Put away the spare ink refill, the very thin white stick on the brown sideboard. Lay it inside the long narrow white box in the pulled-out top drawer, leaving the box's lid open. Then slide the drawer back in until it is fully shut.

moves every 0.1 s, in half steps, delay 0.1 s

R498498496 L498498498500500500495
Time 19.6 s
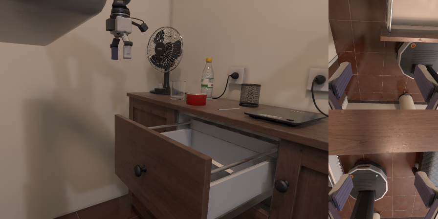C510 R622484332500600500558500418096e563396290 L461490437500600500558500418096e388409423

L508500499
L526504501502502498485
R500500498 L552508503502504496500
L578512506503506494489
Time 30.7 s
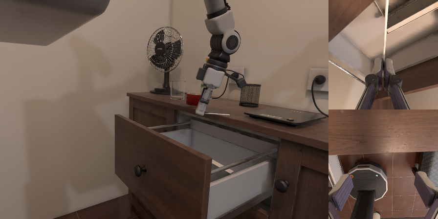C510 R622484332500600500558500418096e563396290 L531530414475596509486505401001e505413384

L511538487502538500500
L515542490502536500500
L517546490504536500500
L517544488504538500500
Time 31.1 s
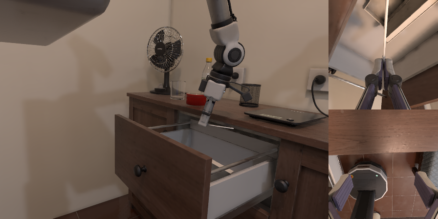C510 R622484331500600500558500418096e563396290 L534539411477596517459507409001e510420380

L515544488502538500500
L515546488502538500500
L517544490504538500500
L517544490504538498500
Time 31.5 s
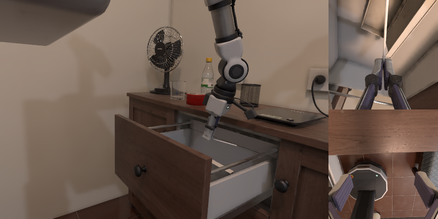C510 R622484331500600500558500418096e563396290 L538549409482595525435508425001e513429377

L519550490502536498500
L519556492502536500500
L523560496502530500500
L522560502502520498500
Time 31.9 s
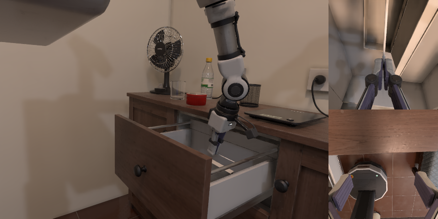C510 R622484331500600500558500418096e563396290 L543562408489595530418508444001e515440376

L515546506502510498500
L509530507
L504512504
hold
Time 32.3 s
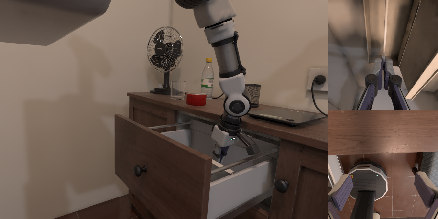C510 R622484331500600500558500418096e563396290 L546569409490595531415508448001e514449377

L498498500
hold
L498502500
L500514502
L502528502
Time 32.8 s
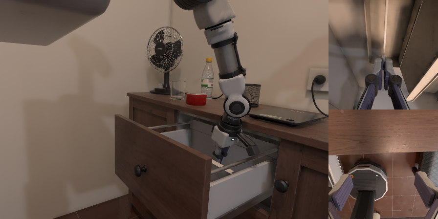C510 R622484331500600500558500418096e563396290 L546570409491595531415509448001e514451378

L504544502
L506550505
L506542503
L502530502
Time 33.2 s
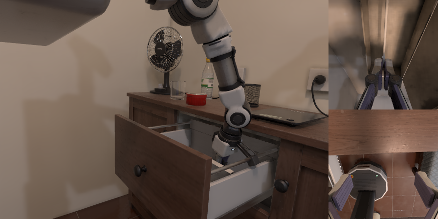C510 R622484331500600500558500418096e563396290 L547580410490595531415508447001e512462379

L500520500
L500514500500500498510
L500506500500500498503
hold
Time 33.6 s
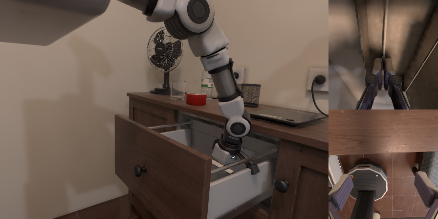C510 R622484331500600500558500418096e563396290 L548584410491595531415509448015e511467379

hold
hold
hold
hold
L494478497
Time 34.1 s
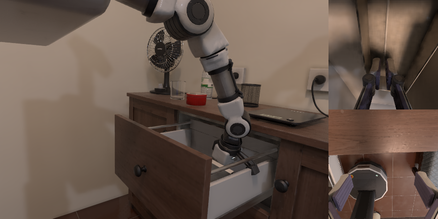C510 R622484331500600500558500418096e563396290 L548584410491595531415509448008e511467379

L490454495
L488430495
L487414493
L483406492
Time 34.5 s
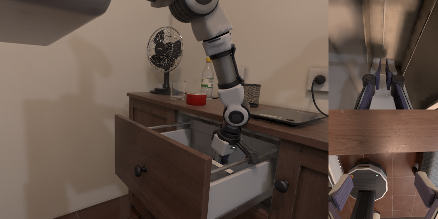C510 R622484331500600500558500418096e563396290 L546571409492595531415510448008e514450378

L479408490496496502500
L473412487488488499500
L465412486483480494500
L461418486479474494500
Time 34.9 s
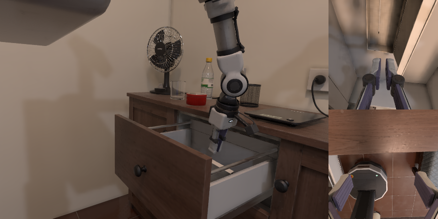C510 R622484331500600500558500418096e563396290 L541552406492597524420508441008e513429376

L459424484477470493500
L458430483475470491500
L456434481475470491500
L454444481475470491500
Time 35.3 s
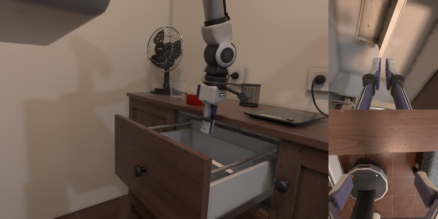C510 R622484331500600500558500418096e563396290 L532537403496600506435502424008e506411379

L452454479475470491500
L448466474473470491500
L445478472473470491503
L441488472475470491503
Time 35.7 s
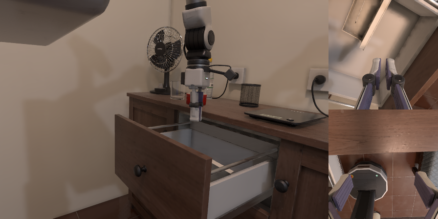C510 R622484331500600500558500418096e563396290 L521529398503599488453491412009e497401387

L439494471475470491500
L441498470475470491496
L439498469475470491500
L439498469477472492500
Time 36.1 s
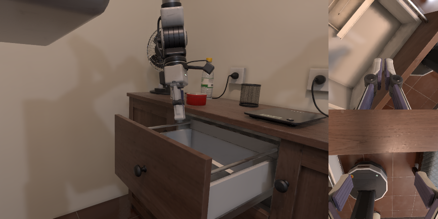C510 R622484332500600500558500418096e563396290 L509528392515595472473477407004e486399401

L441500470477472492500
L439500467477470492500
L439500467477470490495
L439498467477472490500
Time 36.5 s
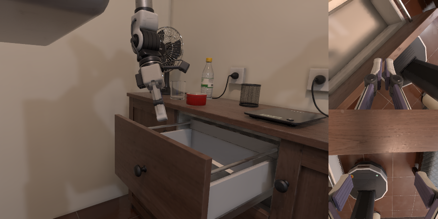C510 R622484332500600500558500418096e563396290 L496528386529588461491462408000e467404418

L441502470477472492500
L445516470477472492500
L452536475481476492500
L473560487488484497500
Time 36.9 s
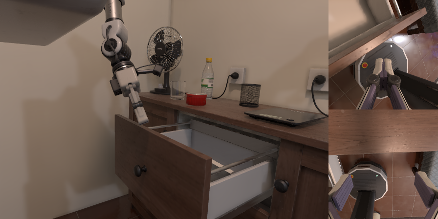C510 R622483332500600500558500418096e563396290 L485532381544578455506447415000e445418433

L494574497494494499500
L506564499498498500500
L508542501
L511520507
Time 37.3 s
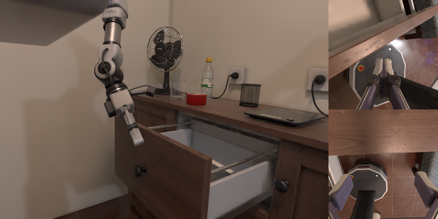C510 R622484332500600500558500418096e563396290 L485546381546576454509445417000e456431433

L517504514
L522498516
L528498517500500496500
L538500524503498490500
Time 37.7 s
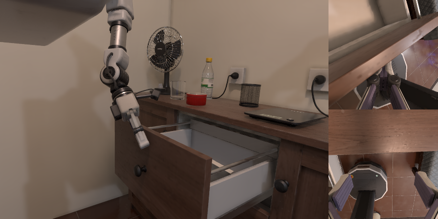C510 R622483332500600500558500418096e563396290 L489546384546576454508445417000e460430432

L551500534504494484500
L564500543504494480500
L571500550505492476500
L575500552505492474500
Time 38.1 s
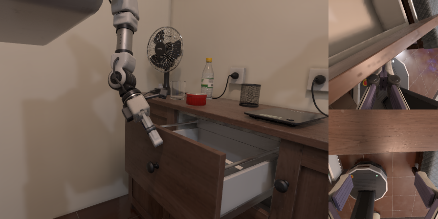C510 R622483332500600500558500418096e563396290 L501547392557570457504445416000e465432430

L573498552507492475500
L573498552507492475500
L575496554505490472500
L575496554505490472500
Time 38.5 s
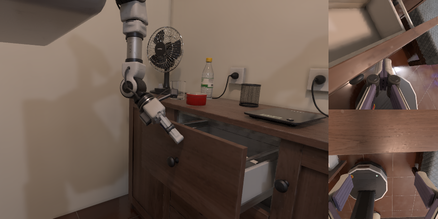C510 R622483332500600500558500418096e563396290 L516548403571559462499447415000e471437427

L573496554507490473500
L573496554507490475500
L573496554507490475500
L571494554505492474500
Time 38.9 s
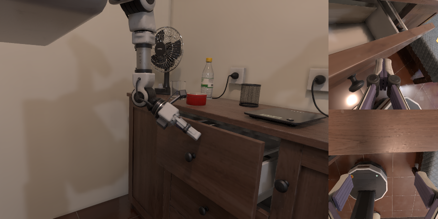C510 R622483332500600500558500418096e563396290 L531548413583546468494450413000e478445424

R500500498 L567494551505492476500
L556494542506492479500
L545494535506492485500
L531494525503494490500
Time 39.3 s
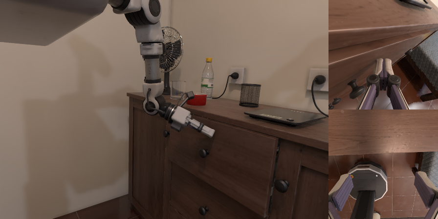C510 R622484332500600500558500418096e563396290 L542548422590534472490453412000e481453421

L524494521
L518494516
L517494514
L515494514
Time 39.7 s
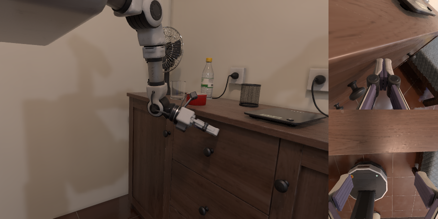C510 R622483331500600500558500418096e563396290 L545548424590533472490454412000e482455420

hold
L513494513
hold
R500500500 L511494511
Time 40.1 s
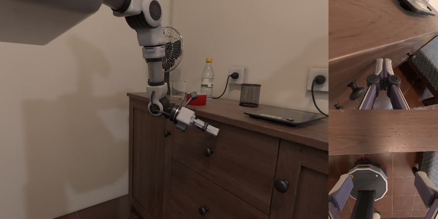C510 R622484331500600500558500418096e563397290 L545548424590533472490454412000e482455420

L496492502
L477488488502496498529
L447482464
L423476446500498498540
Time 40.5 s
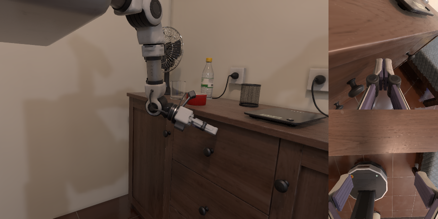C510 R622484332500600500558500418096e563396290 L540546421591533474491454412016e480451422

L420470441500500498540
L424472444500502500540
L442478458500502500540
L463486472500502500523
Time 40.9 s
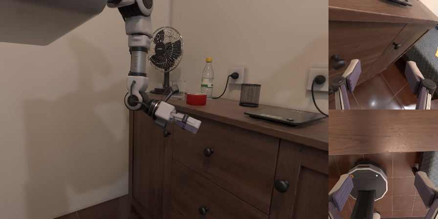C510 R622483331500600500558500418096e563396290 L525541410591533475492455411094e473444427

L481492486
L495496493
hold
hold
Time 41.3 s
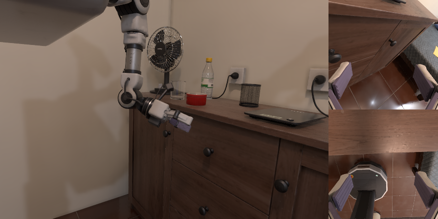C510 R622484332500600500558500418096e563396290 L522540408591533474491455411095e471444428

hold
hold
hold
hold
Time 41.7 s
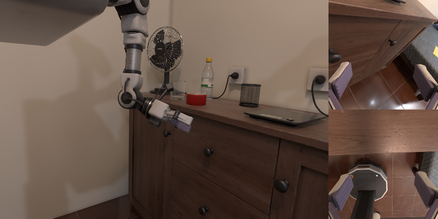C510 R622484332500600500558500418096e563396290 L522540408591533474491455411095e471444428

hold
hold
hold
hold
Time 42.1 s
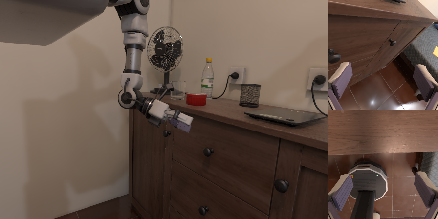C510 R622484332500600500558500418096e563396290 L522540408591533474491455411095e471444428

done
